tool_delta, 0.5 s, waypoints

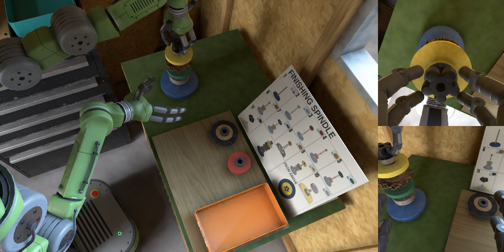R -63 833 505, 65 50 57, 66 -1 -75, 126, tips 18 -74 147, 18 74 147, -18 74 147, -18 -74 147. L -22 830 724, 0 100 0, 75 0 -66, 43, tips 19 29 147, 18 -29 147, -18 -30 146, -18 30 147. Base. Camera 1073, 2 90 44, 100 -2 0

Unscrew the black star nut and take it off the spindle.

R500500501t500500500i500500500m500500500r500500500 L500500500500500500475t500492499i500511499m500512499r500489499 B499500500
